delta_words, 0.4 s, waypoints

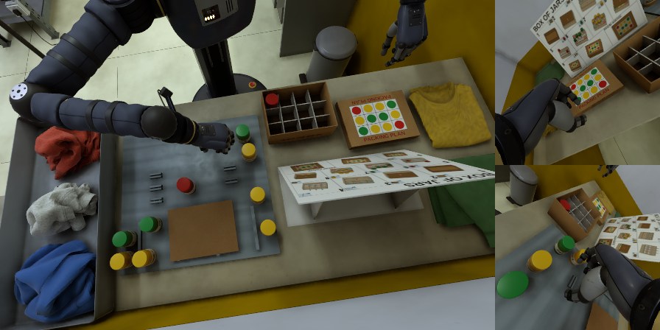R -124 630 244, -3 99 -10, 96 5 28, 43, tips 15 7 124, 15 86 125, 6 44 74, -10 40 66, -22 39 60. L 383 580 495, 0 100 0, -16 0 99, 13, tips 15 -27 124, 15 -66 125, 7 -44 74, -10 -40 66, -22 -39 59. Base. Camera 733, -5 96 28, 100 6 0

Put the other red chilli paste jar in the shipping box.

R left 109 down 5 near 108 tipnear 15 cw 22 tipright 6t500500500i500500500m500500499l500500500 L right 0 tipaway 0t500500500i499500500m500500500r500500500l500500500 B500500500
